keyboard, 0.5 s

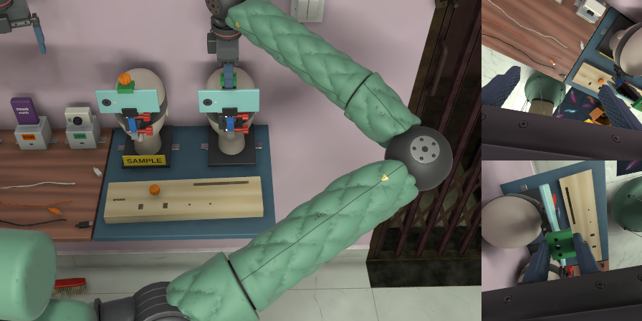R -36 805 1027, 0 100 2, 2 2 -100, 32. L -524 748 1052, 0 100 0, 96 0 27, 110. Camera 1184, -1 73 69, 100 1 0

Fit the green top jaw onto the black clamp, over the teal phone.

R> f9 w18 x10 L> d1
